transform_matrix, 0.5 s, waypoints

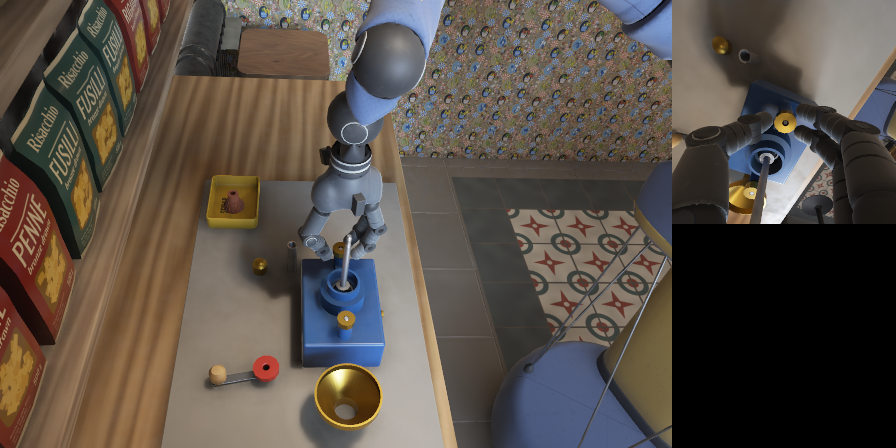R 773 -223 134, 0 0 -100, -100 -3 0, 27, tips 0 -26 176, 15 24 177, -15 24 178. Camera 1049 344 843, -29 -63 -72, -93 36 7
matrix: 0.026 -1.000 0.004 0.773 -1.000 -0.026 0.000 -0.223 0.000 -0.003 -1.000 0.134; gripper: 0.027; thumb: 0.000 -0.026 0.176; index: 0.015 0.024 0.177; middle: -0.015 0.024 0.178

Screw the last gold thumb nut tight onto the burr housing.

matrix: 0.741 -0.671 0.008 0.772 -0.671 -0.741 0.001 -0.221 0.005 -0.006 -1.000 0.134; gripper: 0.017; thumb: 0.000 -0.019 0.175; index: 0.015 0.020 0.177; middle: -0.015 0.020 0.177
